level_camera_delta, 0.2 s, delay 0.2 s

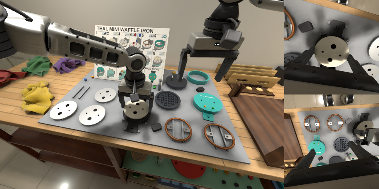R 178 194 297, 0 100 0, -100 0 2, 110. L -24 354 315, 0 100 0, -98 0 20, 105. Base. Head 1 42. Camera 409, 0 67 74, 100 0 0

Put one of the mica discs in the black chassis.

R500500500 L500505502500500500498 B500500500
